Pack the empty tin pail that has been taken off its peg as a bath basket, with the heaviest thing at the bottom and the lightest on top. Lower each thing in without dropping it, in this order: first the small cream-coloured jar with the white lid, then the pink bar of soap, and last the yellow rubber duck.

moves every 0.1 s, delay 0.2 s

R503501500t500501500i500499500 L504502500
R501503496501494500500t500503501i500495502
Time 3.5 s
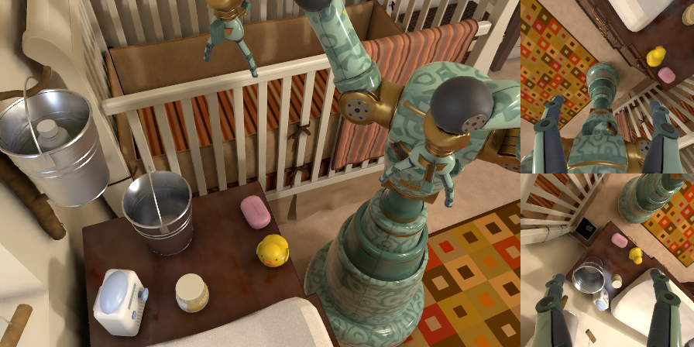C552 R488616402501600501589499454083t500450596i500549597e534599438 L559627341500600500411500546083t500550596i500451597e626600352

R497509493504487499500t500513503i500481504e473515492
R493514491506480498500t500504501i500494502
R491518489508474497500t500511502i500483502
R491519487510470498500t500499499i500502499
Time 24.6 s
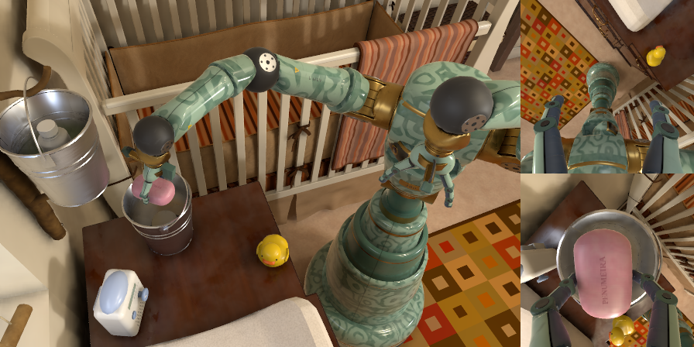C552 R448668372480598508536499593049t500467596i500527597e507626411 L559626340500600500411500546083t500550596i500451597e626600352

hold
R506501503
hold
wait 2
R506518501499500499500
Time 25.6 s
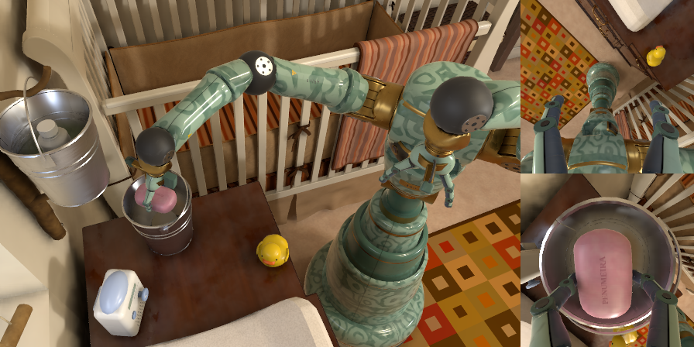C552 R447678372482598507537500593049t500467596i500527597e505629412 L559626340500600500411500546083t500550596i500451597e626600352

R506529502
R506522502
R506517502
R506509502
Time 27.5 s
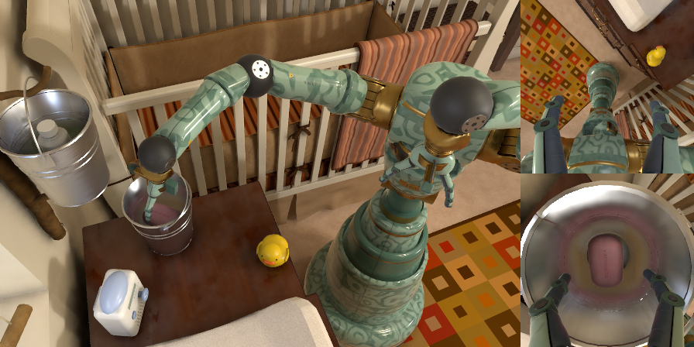C552 R447679372481598507537500593073t500457597i500542597e505630413 L559626340500600500411500546083t500550596i500451597e626600352

R535495493501485503500
R539507492501483503500
R540512492500482503500
R540514492500482503500
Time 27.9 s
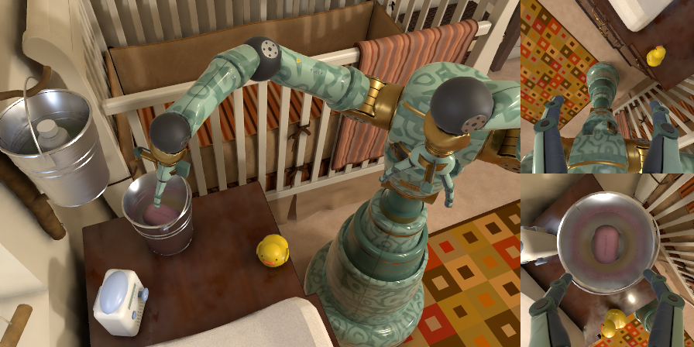C552 R456666370477597505523500597072t500458597i500542597e508623417 L559626340500600500411500546083t500550596i500451597e626600352

R539514491500483502500
R539513491499483502500
R539513491499482503500
R539513491499482503500e493512511
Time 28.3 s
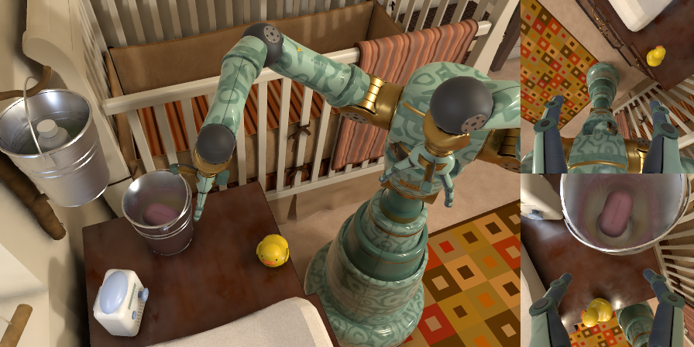C552 R474673366472596498493500600072t500458597i500542597e509621425 L559626340500600500411500546083t500550596i500451597e626600352

R538513491499482503500
R538514491499483502500
R538516491499483502500
R538520491498482503500
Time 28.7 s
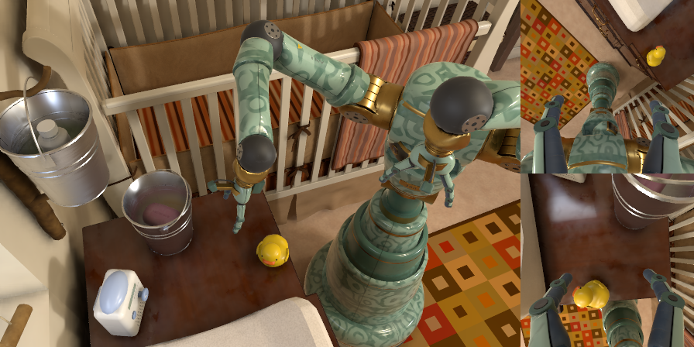C552 R488678362469595490469500595072t500458597i500542597e509621425 L559626340500600500411500546083t500550596i500451597e626600352

R536523491498483503500
R531523492499486502500
R525521493499488501500
R515513496
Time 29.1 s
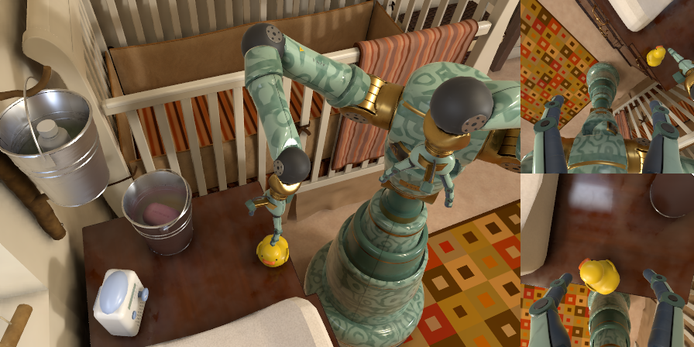C552 R505688358470593479443500582072t500458597i500542597e509620418 L559626340500600500411500546083t500550596i500451597e625600352

hold
R502500500500500500500
hold
R502500499
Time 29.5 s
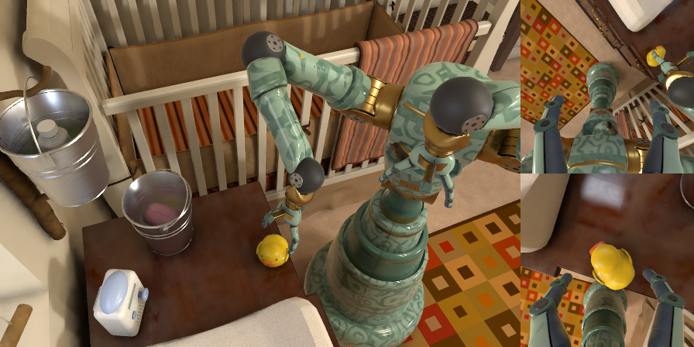C552 R510692357471593476437500577072t500458597i500542597e509621416 L559626340500600500411500546083t500550596i500451597e625600352

hold
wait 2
R501500498
hold
hold
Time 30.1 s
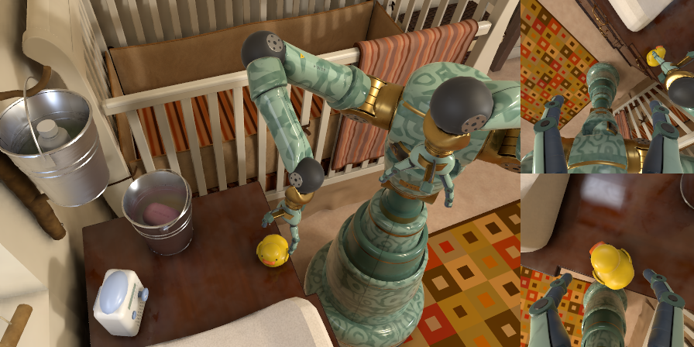C552 R510692357471593476437501577072t500458597i500542597e509621416 L559626340500600500411500546083t500550596i500451597e625600352

hold
R498512496500500501500t500511500i500488500
R495524493
R494525493500501501500t500510500i500489500
R496519494t500505500i500489500
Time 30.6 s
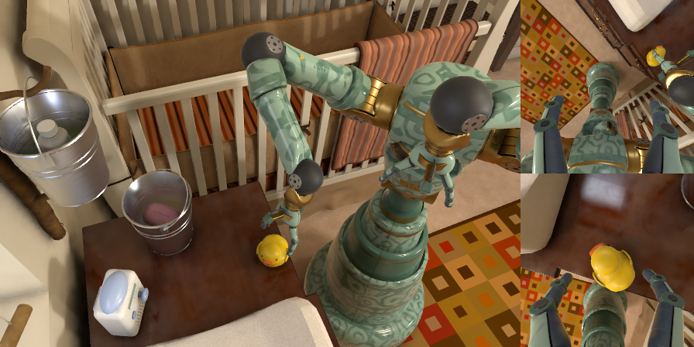C552 R509694356471593476436500577068t500461597i500540597e509622415 L559626340500600500411500546083t500550596i500451597e625600352

R499510497t500504500i500489500
Rt500504500i500493500
Rt500506500i500495500
Rt500498500i500495499
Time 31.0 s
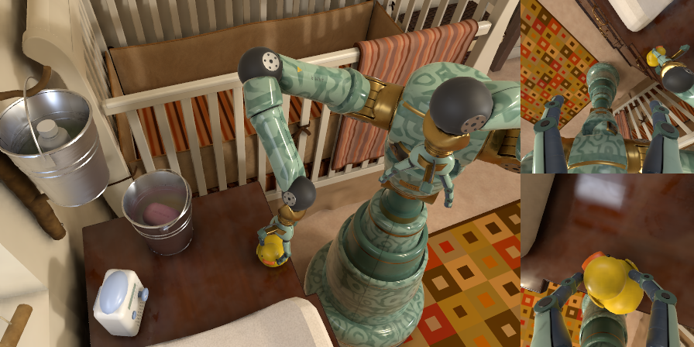C552 R506702354470592476437500578043t500471597i500525597e508625410 L559626340500600500411500546083t500550596i500451597e625600352

Rt500503499i500486496
Rt500509498i500479493
Rt500514498
Rt500518497i500481494
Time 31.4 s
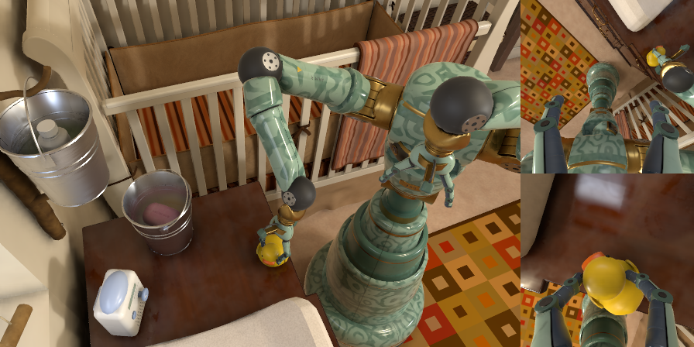C552 R506702354470592476437500578039t500471597i500521597e508625410 L559626340500600500411500546083t500550596i500451597e625600352

R502498500
R501485501
R498470502i500479493
R487461504500501500500
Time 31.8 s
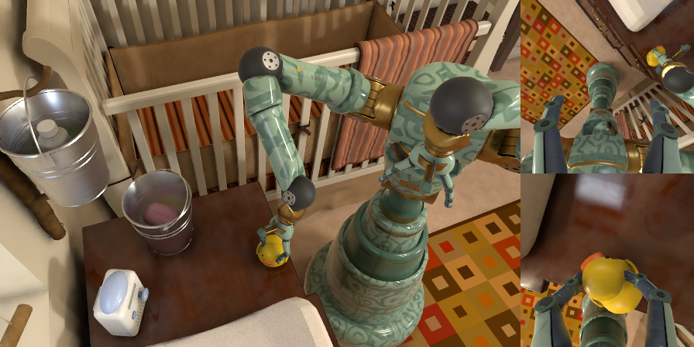C552 R506701354470592476437500578036t500473596i500520596e508625410 L559626340500600500411500546083t500550596i500451597e625600352

R476459506500502500500e492508543
R469461508500503500500
R466462508500503500500
R466461507500503500500
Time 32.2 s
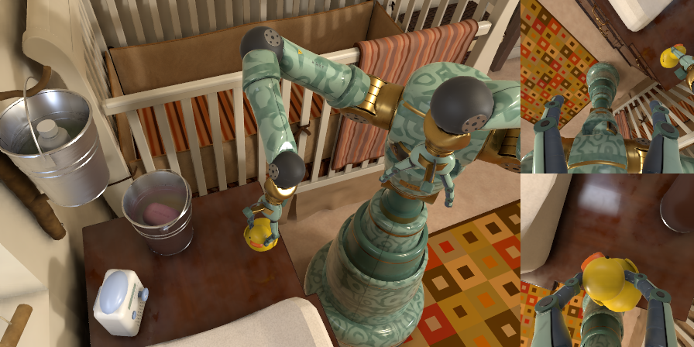C552 R498684356470592476439500579036t500473596i500520597e508621421 L559626340500600500411500546083t500550596i500451597e625600352

R466461507500503500500
R466462508500503501500
R465463509500503501500
R462468509500503500500
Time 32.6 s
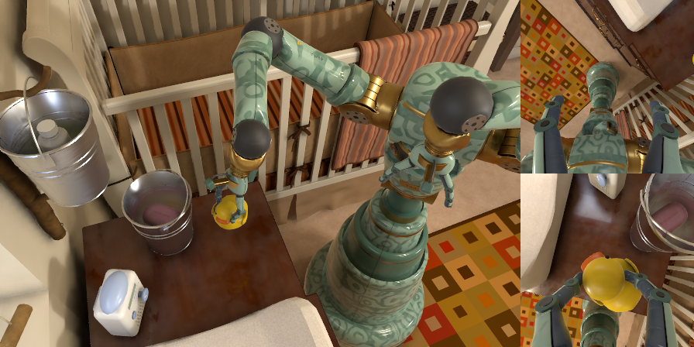C552 R482667360469592478442500582036t500473596i500520597e509621429 L559626340500600500411500546083t500550596i500451597e626600352

R459476509500504500500
R456490510500505500500
R456502511500505501500
R463510510500504501500
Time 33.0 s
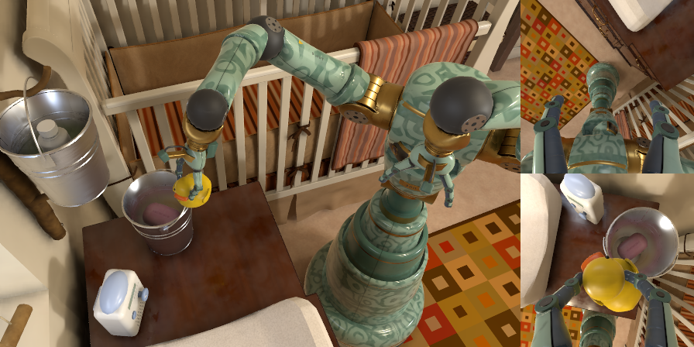C552 R463655365468593480447500585036t500473596i500520597e509620428 L559626340500600500411500546083t500550596i500451597e626600352

R474512508500503500500
R489508504
R500504501
hold
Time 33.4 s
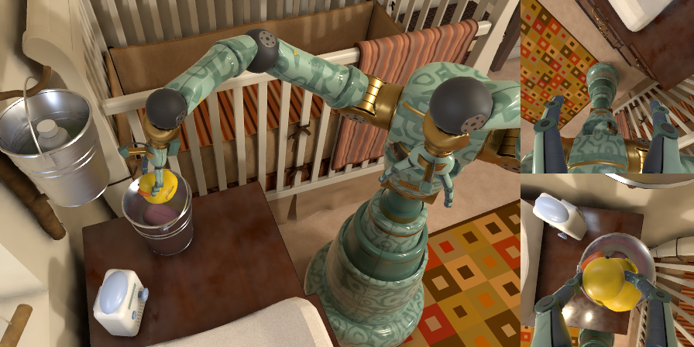C552 R447659369467593482452500588036t500473596i500520597e507624423 L559626340500600500411500546083t500550596i500451597e626600352

R506501501
hold
R505503501
R504513501500501500500
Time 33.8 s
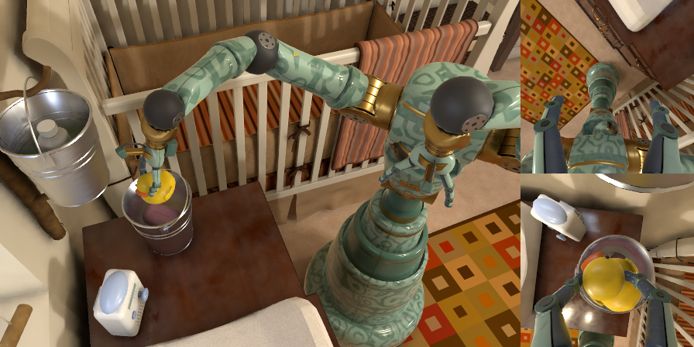C552 R446659369467592482452500588036t500473596i500520597e507624423 L559626340500600500411500546083t500550596i500451597e626600352

R503525502
R503531502
R503531503
R503525502
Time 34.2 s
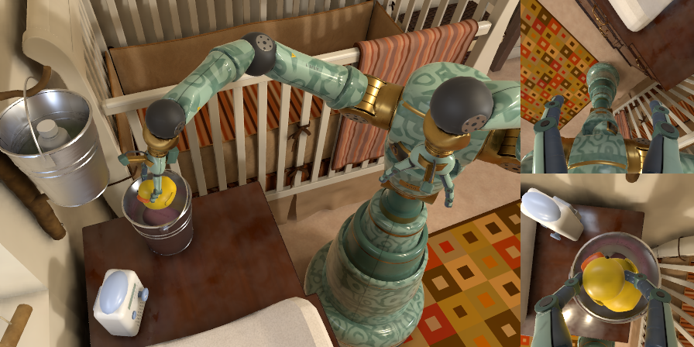C552 R446666369466592482453500588036t500473596i500520597e506626424 L559626340500600500411500546083t500550596i500451597e626600352

R504519502
R505515501
R506513501
R506508501
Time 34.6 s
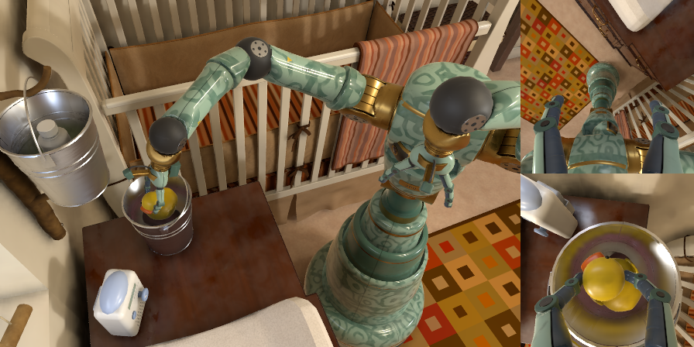C552 R445676369466592482453500588036t500473596i500520597e504630425 L559626340500600500411500546083t500550596i500451597e626600352

hold
hold
R505501501t500508499i500489497
Rt500499500i500499500
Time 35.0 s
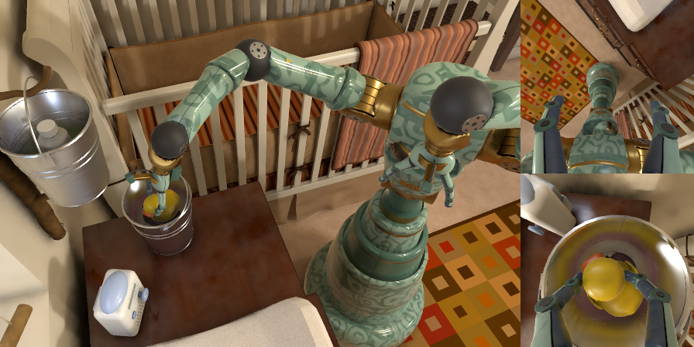C552 R445679369466592482453500588036t500473596i500520597e503631425 L559626340500600500411500546083t500550596i500451597e626600352

Rt500498500i500502500
R505498501t500496500i500504500
R508486502t500491500i500514500
R513474504500501501500t500482500i500525500e499503506
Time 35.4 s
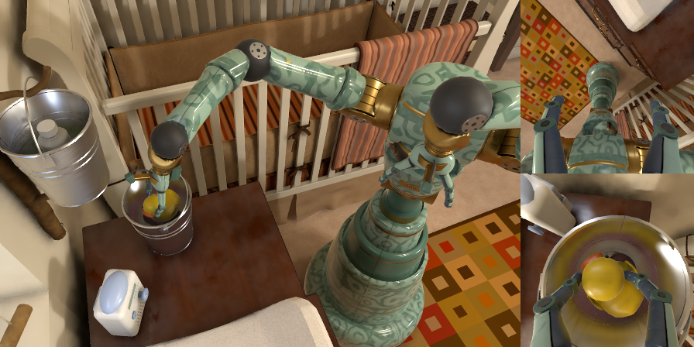C552 R445678370466592482453500588041t500470597i500522597e503631425 L559626340500600500411500546083t500550596i500451597e626600352

R523475509497503505500t500485500i500521500
R532483514495505510500t500492499
R537491515494506514500
R538498514493506515500
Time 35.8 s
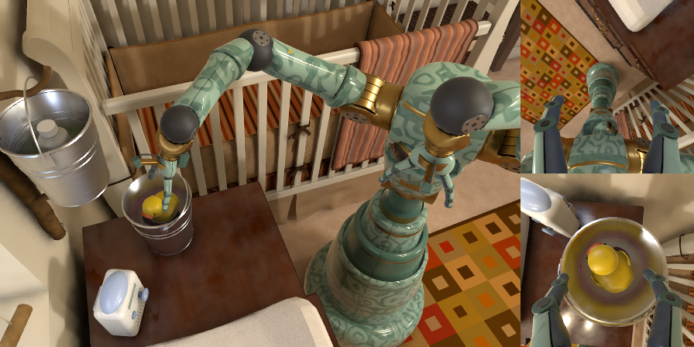C552 R450669372460590481456500590080t500453597i500544597e505629431 L559626340500600500411500546083t500550596i500451597e626600352

R535505510493506515500
R529511505493506515500
R516523498494506514500
R504531493495504512500e492540504
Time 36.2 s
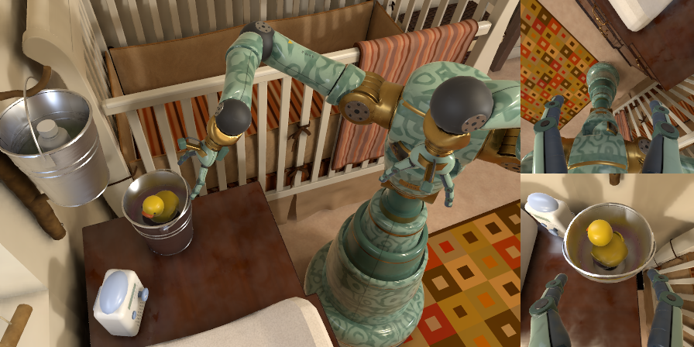C552 R466670379436573477466500594082t500453596i500546597e506638449 L559626340500600500411500546083t500550596i500451597e626600352

R495528492499502507500e491552500
R490509489499501503500e494544497
R491497488
R494494491
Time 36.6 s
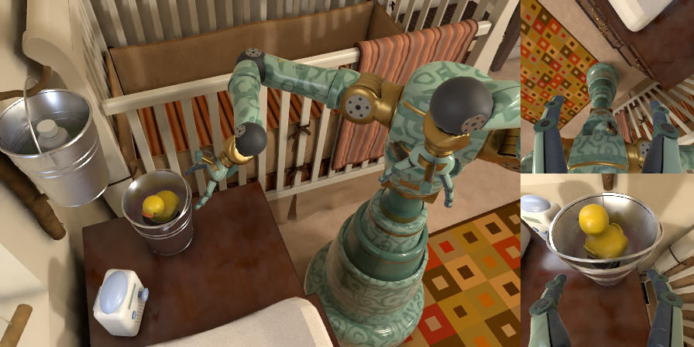C552 R464679378427564477470500595082t500453596i500546597e503654449 L559626340500600500411500546083t500550596i500451597e626600352

R496493493
R497493494
R497492494
R496491494
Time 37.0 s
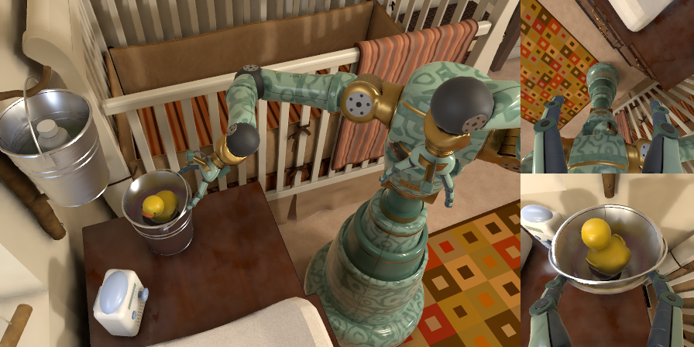C552 R461676377427564476470501595082t500453596i500546597e502663446 L559626340500600500411500546083t500550596i500451597e626600352

R493490493
R490489493
R488489494
R487491494
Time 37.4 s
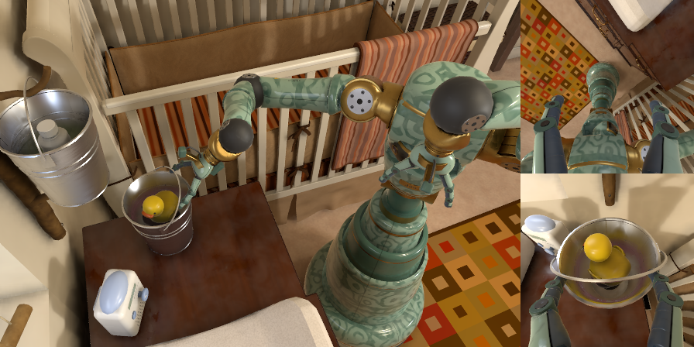C552 R456671375427564476470501595082t500453596i500546597e501667440 L559626340500600500411500546083t500550596i500451597e626600352

R486494493501501500500
R488496494
R494498496
hold
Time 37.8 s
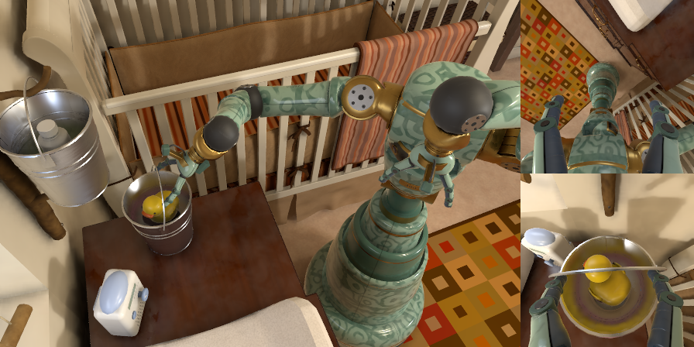C552 R449668373427564477471500596082t500453596i500546597e500670434 L559626340500600500411500546083t500550596i500451597e626600352

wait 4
R503500498
hold
hold
hold
R502500498
R500500498
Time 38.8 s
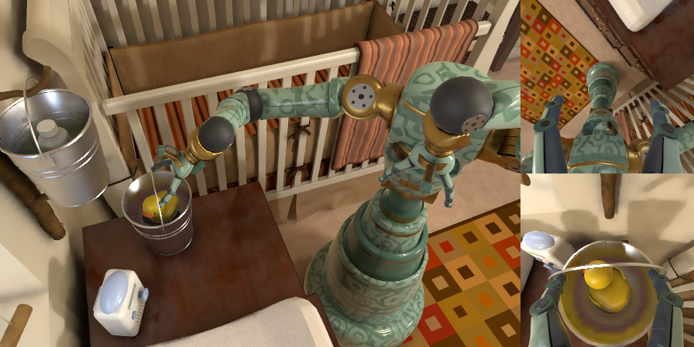C552 R449668373426564477471500596082t500453596i500546597e500670434 L559626340500600500411500546083t500550596i500451597e626600352

hold
R504499499
R516497502
R528494506
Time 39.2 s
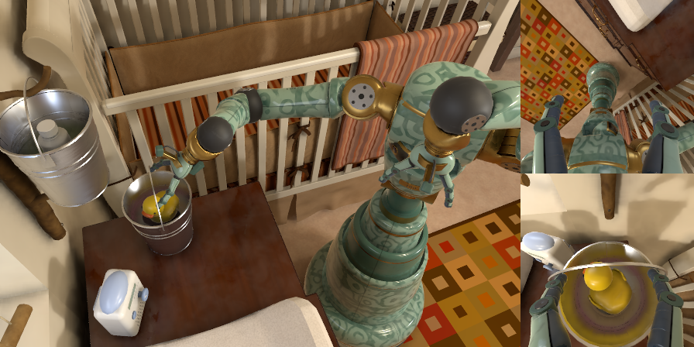C552 R448668373426564477471500596082t500453596i500546597e500670433 L559626340500600500411500546083t500550596i500451597e626600352

R535487507500499499500
R537479506
R531479505
R524484503
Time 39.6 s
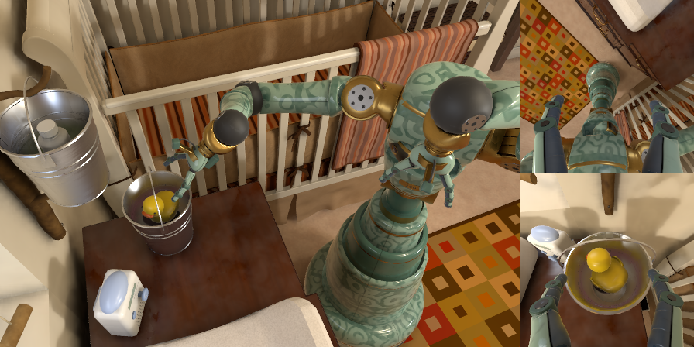C552 R458665376427564477470500595082t500453596i500546597e500667438 L559626340500600500411500546083t500550596i500451597e626600352

R514491499
R506496496
hold
R502499496
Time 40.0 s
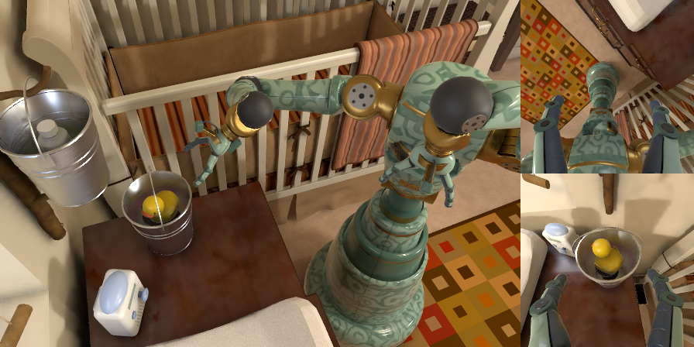C552 R468658379427564476470501595082t500453596i500546597e500665438 L559626340500600500411500546083t500550596i500451597e626600352

hold
hold
hold
hold
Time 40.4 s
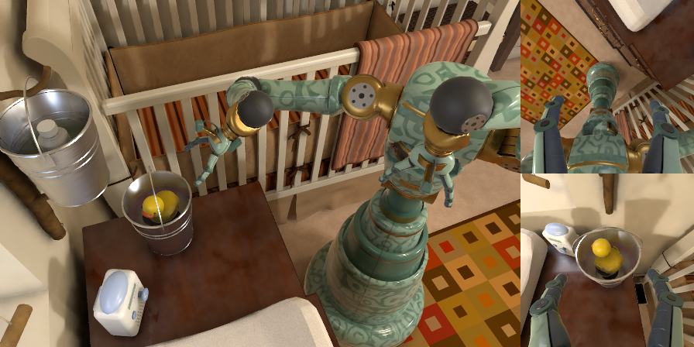C552 R467658379427564476470501595082t500453596i500546597e500665438 L559626340500600500411500546083t500550596i500451597e626600352

hold
hold
hold
hold
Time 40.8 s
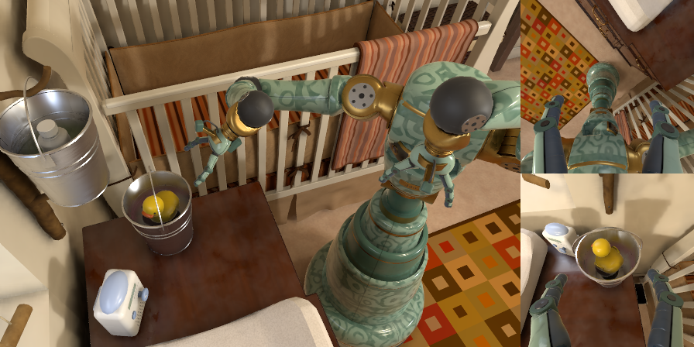C552 R467658379427564477470501595082t500453596i500546597e500665438 L559626340500600500411500546083t500550596i500451597e626600352

hold
hold
hold
hold
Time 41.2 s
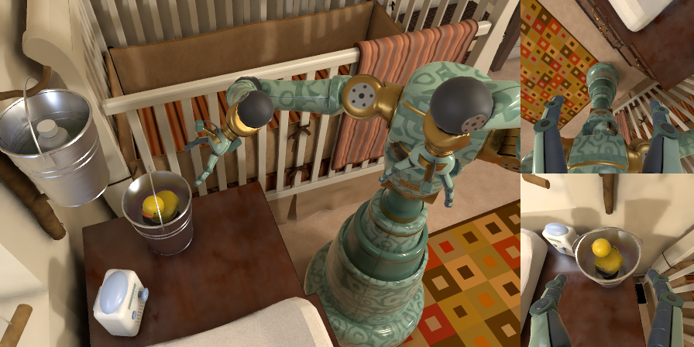C552 R467658379427564477470501595082t500453596i500546597e500665438 L559626340500600500411500546083t500550596i500451597e626600352

done
